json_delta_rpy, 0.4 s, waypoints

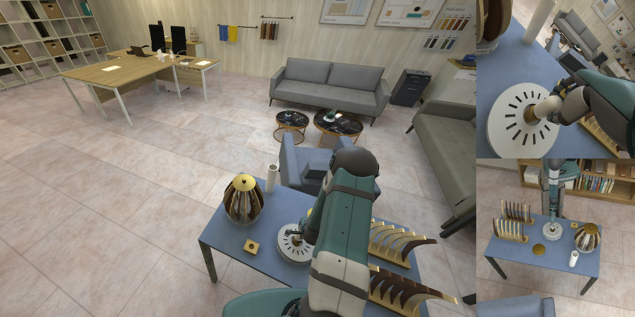R 440 -166 945, 0 0 -100, 90 -44 0, 16, tips 6 25 124, 23 69 126, 6 44 69. Base. Camera 24 167 1820, 75 -4 -66, -6 -100 0

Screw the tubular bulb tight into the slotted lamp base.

{"arm": {"position": {"x": -0.8, "y": -0.3, "z": 0.8}, "rotation": {"roll": 0.1, "pitch": 0.1, "yaw": 0.0}, "grip": 0.19, "thumb": {"thumb_x": 8.6, "thumb_y": -3.9, "thumb_z": -0.2}, "index": {"index_x": -8.5, "index_y": 2.4, "index_z": -0.2}, "middle": {"middle_x": 0.0, "middle_y": 0.3, "middle_z": -1.1}}, "base": {"forward": -0.2, "left": 0.0, "turn_left": 0.0}}
